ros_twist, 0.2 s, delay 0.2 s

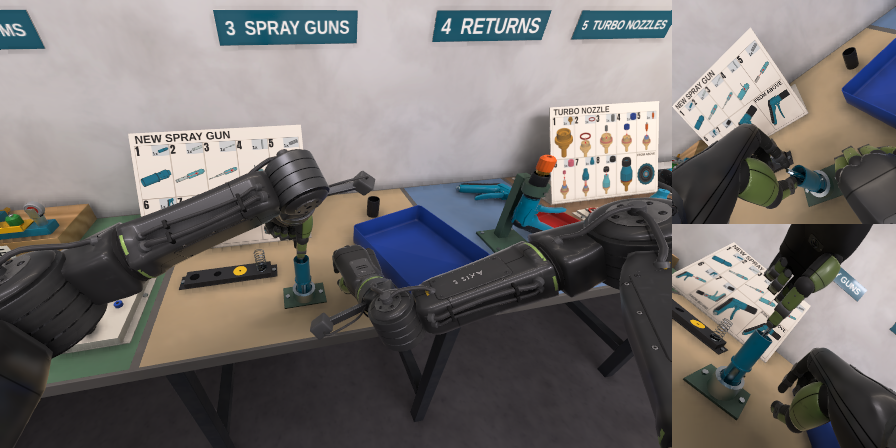R 535 -112 839, 57 7 -82, 81 11 57, 4, tips 15 33 124, 16 60 125, 6 44 74, -10 40 66, -21 40 59. L 545 -34 919, 1 2 -100, -99 -13 -1, 5, tips 15 -33 124, 16 -61 125, 6 -44 74, -10 -40 66, -22 -39 59. Base. Head -11 35. Camera 109 -19 1284, 80 -16 -58, -20 -98 0

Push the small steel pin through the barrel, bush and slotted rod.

right_twist: {linear: {x: 0.000, y: 0.000, z: 0.000}, angular: {x: 0.00, y: 0.00, z: 0.00}}
right_gripper: {position: 0.004}
right_thumb: {thumb_x: 0.000, thumb_y: 0.000, thumb_z: 0.000}
right_index: {index_x: 0.000, index_y: 0.000, index_z: 0.000}
right_middle: {middle_x: 0.000, middle_y: 0.000, middle_z: 0.000}
right_ring: {ring_x: 0.000, ring_y: 0.000, ring_z: 0.000}
right_little: {little_x: 0.000, little_y: 0.000, little_z: 0.000}
left_twist: {linear: {x: -0.002, y: 0.005, z: -0.001}, angular: {x: 0.00, y: 0.00, z: 0.00}}
left_gripper: {position: 0.005}
left_thumb: {thumb_x: 0.000, thumb_y: 0.000, thumb_z: 0.000}
left_index: {index_x: 0.000, index_y: 0.000, index_z: 0.000}
left_middle: {middle_x: 0.000, middle_y: 0.000, middle_z: 0.000}
left_ring: {ring_x: 0.000, ring_y: 0.000, ring_z: 0.000}
left_little: {little_x: 0.000, little_y: 0.000, little_z: 0.000}
cmd_vel: {linear: {x: 0.000, y: 0.000}, angular: {z: 0.00}}
head: {pan: 0.00, tilt: 0.00}
